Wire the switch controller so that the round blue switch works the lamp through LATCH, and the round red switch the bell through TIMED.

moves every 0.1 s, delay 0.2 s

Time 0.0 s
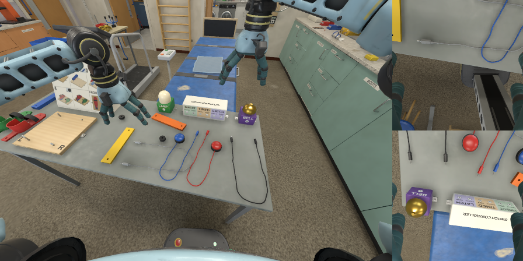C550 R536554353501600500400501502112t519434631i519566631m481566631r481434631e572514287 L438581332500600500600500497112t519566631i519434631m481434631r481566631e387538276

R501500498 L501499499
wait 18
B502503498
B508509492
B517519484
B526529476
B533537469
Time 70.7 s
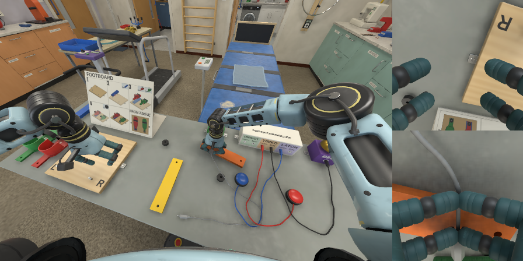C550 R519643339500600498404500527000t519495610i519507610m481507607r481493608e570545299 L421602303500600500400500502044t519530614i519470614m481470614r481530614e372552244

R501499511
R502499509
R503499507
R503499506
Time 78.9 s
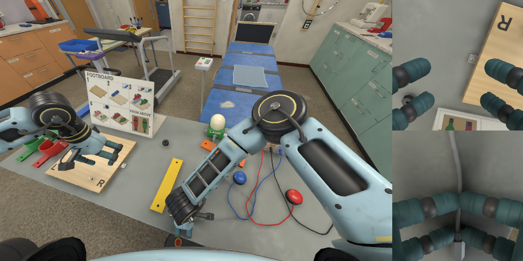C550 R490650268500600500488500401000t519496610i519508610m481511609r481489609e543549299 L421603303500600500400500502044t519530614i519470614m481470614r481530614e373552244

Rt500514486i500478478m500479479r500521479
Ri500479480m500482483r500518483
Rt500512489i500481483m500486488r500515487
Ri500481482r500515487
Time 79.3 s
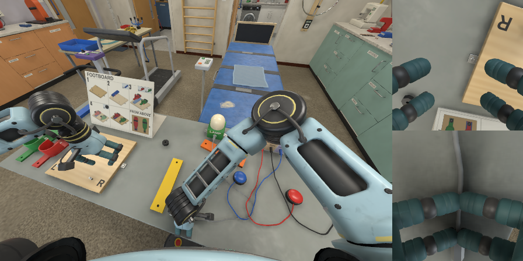C550 R490650268500600500488500401000t519496608i519508608m481506606r481494606e543549299 L421603303500600500400500502044t519530614i519470614m481470614r481530614e373552244

Ri500481483r500514488
hold
Rr500514487
R501502500i500481482m500485487r500515487
R501500500t500513488i500480481r500515486
R501497500m500484486r500516486
R501494500i500479480m500484485r500516485
R501489499t500514487i500479479r500517484
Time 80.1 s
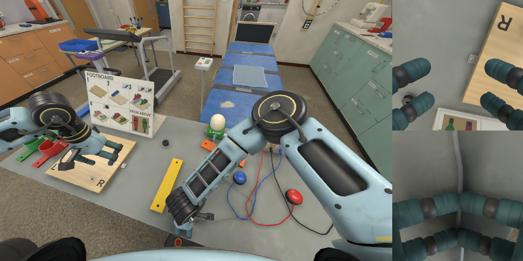C550 R490650268500600500488500401000t519496608i519508608m481506606r481494606e543549299 L421603303500600500400500502044t519530614i519470614m481470614r481530614e373552244

R501485499t500512489i500481483m500486487r500514487
R502481499t500510492i500485488m500490492r500511491
R505473500t500507495i500488492m500493495r500507495
R510462502
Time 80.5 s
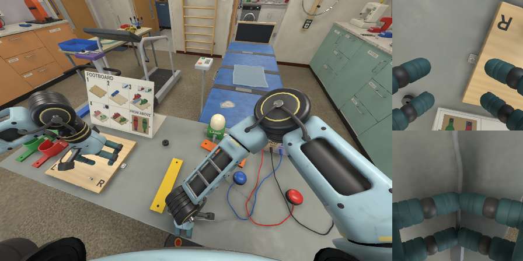C550 R490647268500600500488500401000t519496609i519507609m481506606r481494607e544548299 L421603303500600500400500502044t519530614i519470614m481470614r481530614e373552244

R516449504i500488491
R520439505t500509492i500486488m500490492r500510492
R523432506t500511491i500484486m500488490r500512490
R524430506t500512489i500482483m500486487r500514487
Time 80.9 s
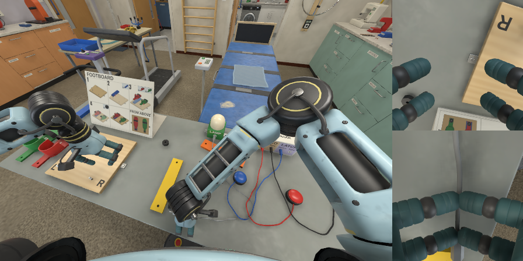C550 R492637268500600500488500401000t519495609i519507609m481507607r481493607e549541299 L421603303500600500400500502044t519530614i519470614m481470614r481530614e373552244

R526431507t500513488i500480481m500485485r500516485
R529436508500501499500t500514486i500479478m500483483r500517483e553470481
R538449511500509499500t500515485i500478477m500482481r500518481e560477478
R547463516499518499500e565486474
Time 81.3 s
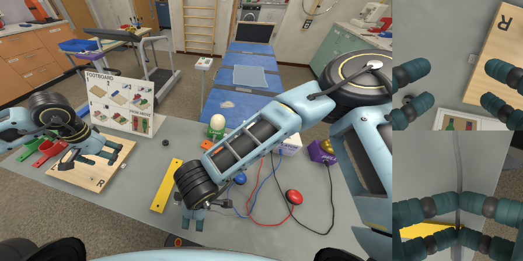C550 R499616271499600500488500401000t519495609i519507609m481507607r481493607e564530296 L421603303500600500400500502044t519530614i519470614m481470614r481530614e372552244

R556478523499526500500e570496469
R561489530499531500500
R565496534500534499500r500518482
R568499536500536499500
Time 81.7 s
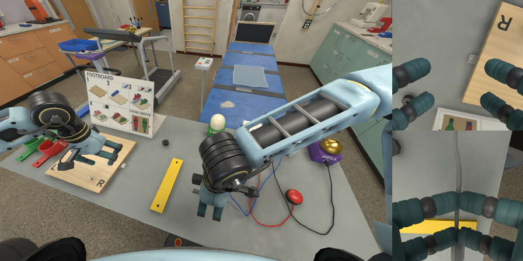C550 R512603276499600500474500403000t519496609i519507609m481507607r481494607e584524289 L421602303501600500400501502044t519530614i519470614m481470614r481530614e372552244

R572500533500536499500
R575500529500536499500
R578500521500536499500
R578500515500536499500
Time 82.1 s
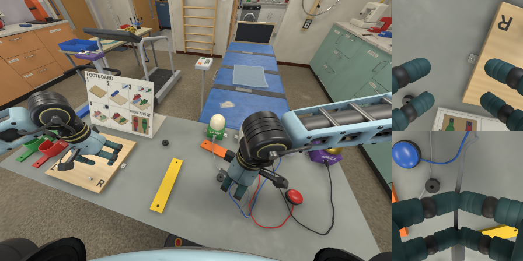C550 R531602287499600500442499419000t519496609i519507609m481507607r481494607e605529276 L421603303500600500400501502044t519530614i519470614m481470614r481530614e372552244

R576501513500536499500
R575501515500536498500
R573502519499536498500
R573501522499536498500
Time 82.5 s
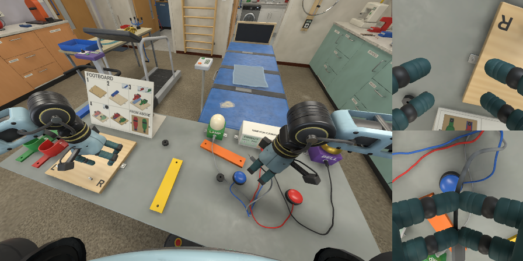C550 R554601294498600500416499446000t519496609i519507609m481507607r481494607e621540256 L420603303500600500400500502044t519530614i519470614m481470614r481530614e372552244

R573501524499537498500
R573501525500536499500
R572502524500536499500
R568504523500534499500
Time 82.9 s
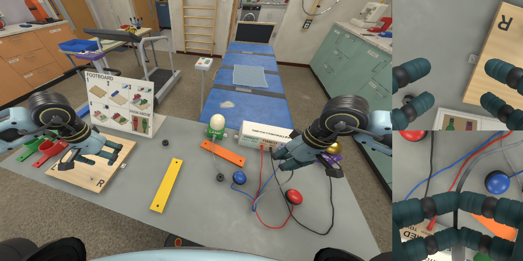C550 R576602301499600500402499481000t519496609i519507609m481507607r481494607e626550242 L420603303500600500400500502044t519530614i519470614m481470614r481530614e372552244

R556510519500528498500
R541518514500521498500
R525527509
R514535505
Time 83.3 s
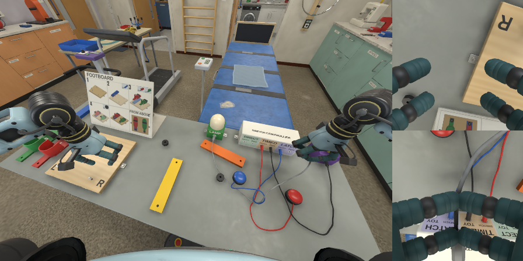C550 R596603308498600500401498517000t519496609i519507609m481507607r481494607e626553238 L420603303500600500400500502044t519530614i519470614m481470614r481530614e372552244

R507541502m500482482
R503544501
R502546501
R501546501
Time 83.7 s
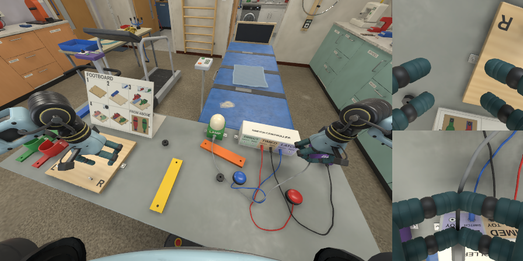C550 R602611311500600500404500526000t519495609i519507609m481506607r481494607e627553238 L420603303500600500400500502044t519530614i519470614m481470614r481530614e372552244

R501546501
R500545501
R500545500
R501542501
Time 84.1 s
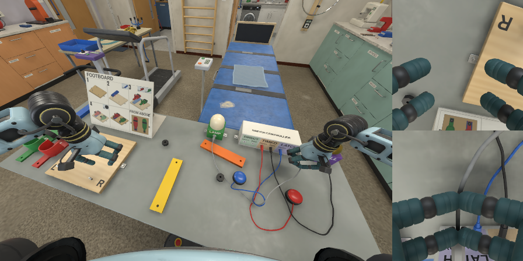C550 R603627312500600500404500527000t519496609i519507609m481506607r481494607e626554241 L420603303500600500400500502044t519530614i519470614m481470614r481530614e372552244

R501533503e496504514
R502522506e496504513
R502512506e498504509
Rt500514486i500480479m500483483r500516483
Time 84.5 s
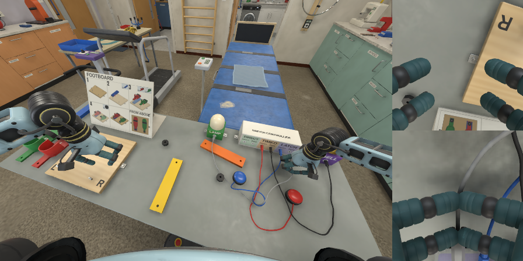C550 R603640312500600500404500527000t519496609i519507609m481506607r481494607e625554246 L420603303500600500400500502044t519530614i519470614m481470614r481530614e372552244

Rt500512490i500483484m500486488r500513488
Rt500509493i500486489m500490492r500510492
Rt500508494i500488491m500492494r500508494
hold
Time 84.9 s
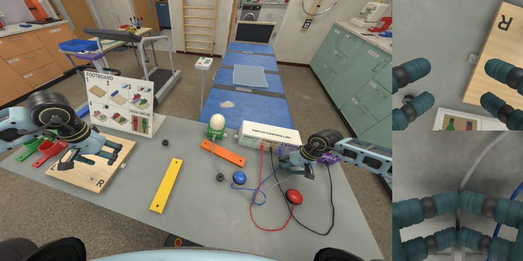C550 R604643314500600500404500527000t519495609i519507609m481506607r481494607e625555248 L420602303500600500400500502044t519530614i519470614m481470614r481530614e372552244

hold
hold
R499499499
hold
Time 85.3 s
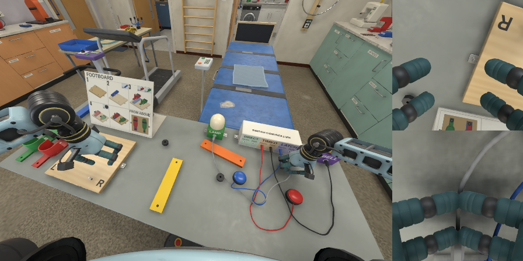C550 R604643314500600500404500527000t519495610i519507609m481507608r481494608e625555248 L420602303500600500400500502044t519530614i519470614m481470614r481530614e372552244

hold
hold
hold
hold
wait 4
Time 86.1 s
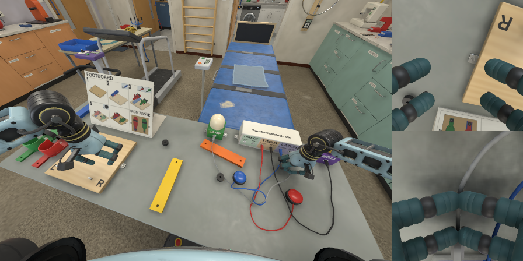C550 R604643314500600500404500527000t519495610i519507609m481507608r481493608e625555248 L420602303500600500400500502044t519530614i519470614m481470614r481530614e372552244

hold
hold
hold
hold
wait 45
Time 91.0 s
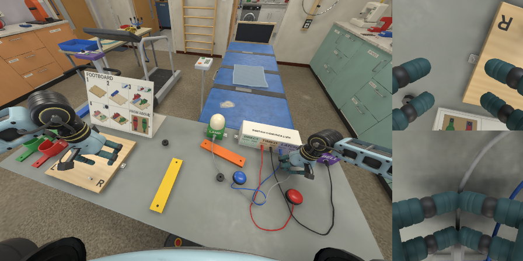C550 R604643314500600500404500527000t519495610i519507609m481507608r481493608e625555248 L420602303500600500400500502044t519530614i519470614m481470614r481530614e372552244

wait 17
R501499500499500500500
R506496504495500501500
R510493508490499503500
R511493511490499503500
R508494511
R505497510
